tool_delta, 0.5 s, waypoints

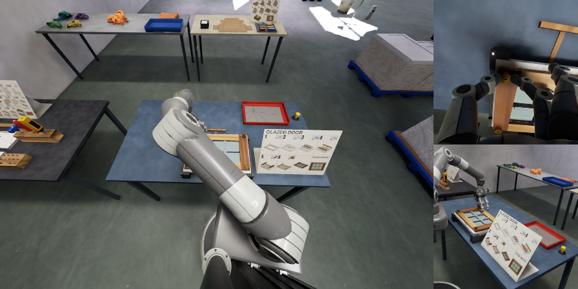R -164 759 578, -1 100 0, 100 1 4, 18, tips 0 -21 175, 30 94 176, 0 19 178, -30 98 175. Base. Head 11 57. Camera 1680, 0 84 54, 100 0 0

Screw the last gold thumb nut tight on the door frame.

R499501500500500547506t500496500i500500500m500504500r500500500 B500500500 E500500
